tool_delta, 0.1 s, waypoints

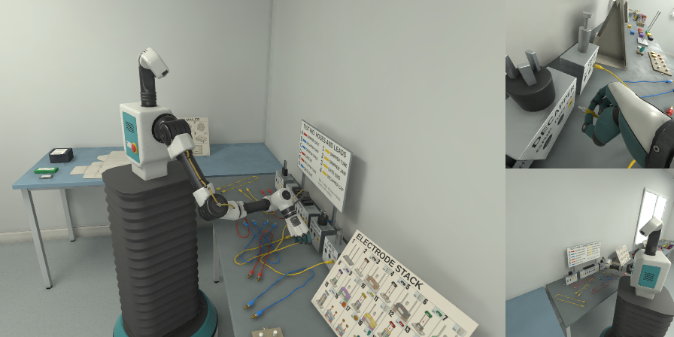R 268 803 1186, 40 91 11, 25 0 -97, 0, tips 18 36 105, 19 56 107, 7 45 62, -11 43 55, -22 42 50. Base. Camera 846, 1 37 93, 100 -4 0

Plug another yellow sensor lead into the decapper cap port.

R502501502500500499500t502507497i502492495m500500500r500500500l501499501 B500500500
